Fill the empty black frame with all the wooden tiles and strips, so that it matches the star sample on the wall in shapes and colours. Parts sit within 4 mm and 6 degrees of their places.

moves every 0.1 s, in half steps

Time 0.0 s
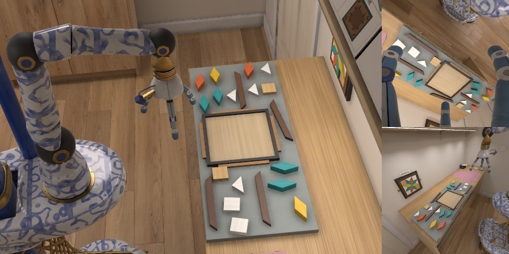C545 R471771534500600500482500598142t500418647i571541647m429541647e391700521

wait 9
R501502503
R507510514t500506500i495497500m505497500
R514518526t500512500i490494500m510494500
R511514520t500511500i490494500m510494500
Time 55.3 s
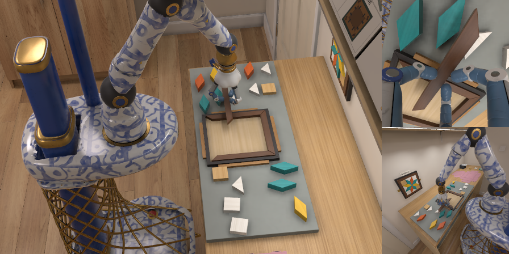C545 R513838615501600501600499507023t500477633i515510631m485510631e470712587

R445502382
R447508389
R453516398
R465518420
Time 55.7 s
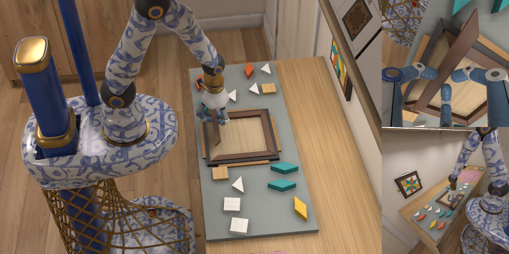C545 R503840595501600501600499507023t500477633i514510631m485510631e463707578

R477516448
R487512472
hold
hold
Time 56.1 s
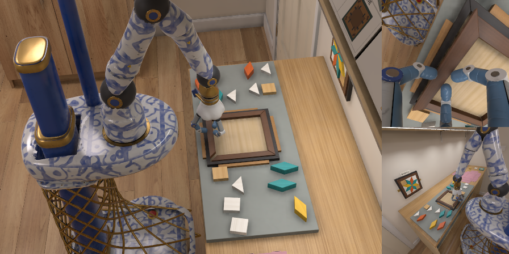C545 R498843585500600500600500507023t500477633i514510631m485510631e463707575

hold
R500502500498500503500
R499506502496500507500
R499508502494500505500
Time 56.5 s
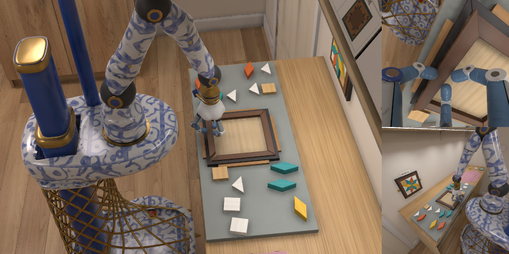C545 R498844585498600499600502507023t500477633i514510631m485510631e464708576

R500508500
R500506500499500502500
R500506500
R502506501
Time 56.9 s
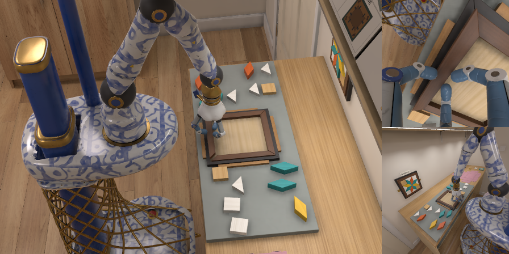C545 R498845585496600497600504507023t500477633i514510631m485510631e466709577

R504506501
R504506501
R502506501
R500506500
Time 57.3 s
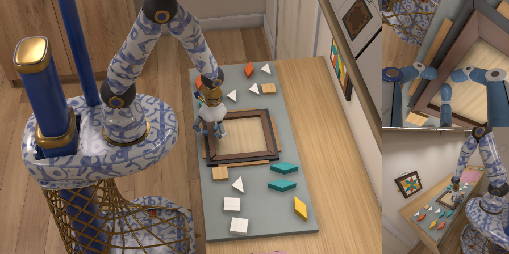C545 R499846585496600497600504507023t500477633i514510631m485510631e468710577

R498506499
R498506499
R500506500
R500504500
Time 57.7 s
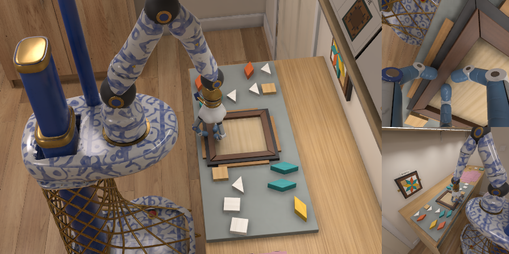C545 R498848585496600497600504507022t500477633i514510631m485510631e469711577

hold
hold
Rt500503498i499498499m501498499
Rt500501500i500499500m500499500
R500498500t500499500i501500500m499500500
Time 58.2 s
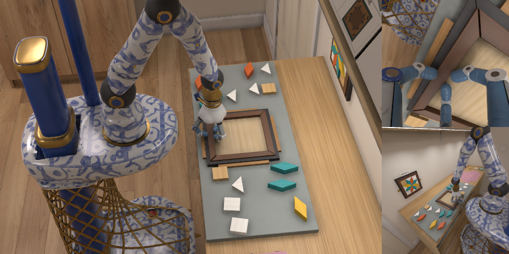C545 R498848585496600497600504507023t500477633i514510631m485510631e469711578

R500496500t500498500i501501500m499501500
R500486500t500497500i502501500m498501500
R500476500t500497500i504502500m496503500
R500466500t500492500i510505501m490505501
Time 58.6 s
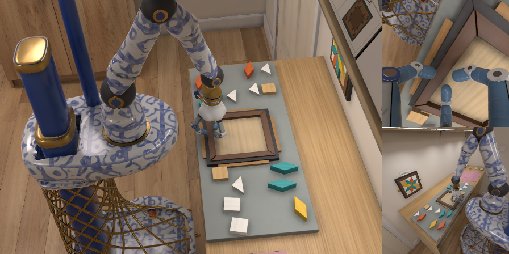C545 R498845585496600497600504507029t500474633i517511631m482512631e467709577

R498464499500498500500t500490504i514507506m486507506
R501474491500492500500t500488509i515508510m485507510
R502488482502480501500t500493507
R506496463504462501500
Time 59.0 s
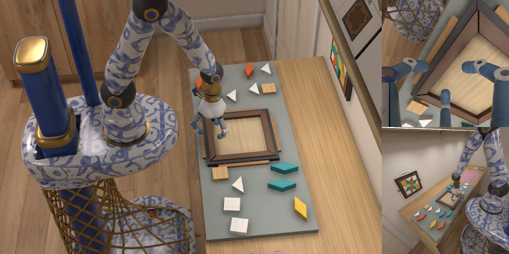C545 R499840583496600497598504517061t500462641i533520641m467519641e461707575

R508498445506444499500t500498501
R510498429506428499500t500499500
R510500422506420499500t500500499i501500500
R510500417507416497500t500501499e492508429
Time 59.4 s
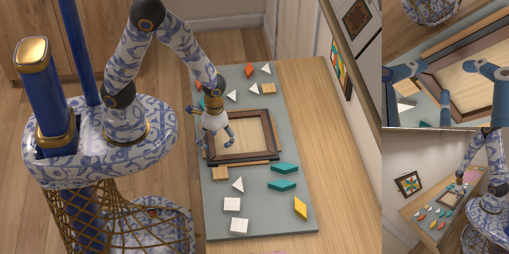C545 R501840568498600501577501564062t500461641i534520641m466520642e460707565

R509500416507414497500
R510500417505414496500t500499501
R510504417505414496500
R510508425504422493500
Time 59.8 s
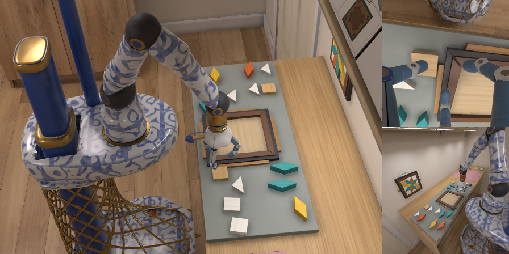C545 R503841550498600505525496597063t500461641i534520641m466520642e458710549

R508510435503434495500
R504510455501452496500
R504508473499470497500
R502504487499486497500
